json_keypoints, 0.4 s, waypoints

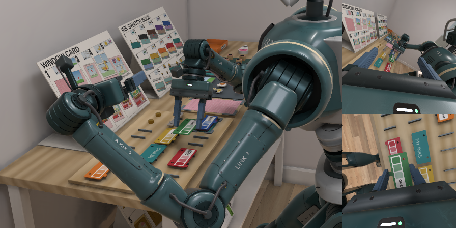R 356 2 95, 0 43 -90, 100 1 0, 55. L 390 317 311, 8 -99 -7, -94 -10 33, 110. Base. Camera -123 1216 652, 37 -85 -37, -92 -38 -5
{"right": {"points": [356.1, -50.5, 202.8, 318.2, 1.2, 94.6, 393.3, 1.9, 94.7]}, "left": {"points": [381.1, 436.4, 320.0, 329.4, 310.8, 332.8, 451.4, 323.4, 289.8]}, "base": [0.0, 0.0, 0.000]}

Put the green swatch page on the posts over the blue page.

{"right": {"points": [363.7, -197.3, 198.4, 328.4, -146.0, 90.2, 397.5, -145.3, 90.0]}, "left": {"points": [380.9, 436.1, 319.7, 329.2, 310.4, 332.4, 451.2, 323.1, 289.4]}, "base": [-0.1, 0.1, 0.000]}
